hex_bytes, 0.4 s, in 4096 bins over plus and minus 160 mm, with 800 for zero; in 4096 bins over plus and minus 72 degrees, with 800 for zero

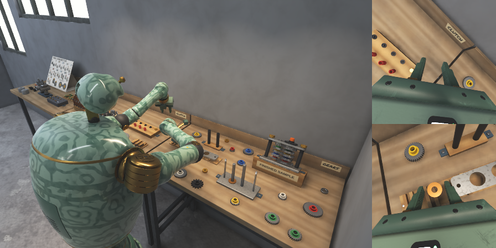R -12 768 1133, 45 78 43, 69 0 -73, 51. L -139 651 1334, 6 87 49, 99 0 -11, 41. Base. Camera 1648, -1 49 87, 100 2 0

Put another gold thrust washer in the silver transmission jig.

8057FF8027F77F480AE66800800800800800800A0B800800800
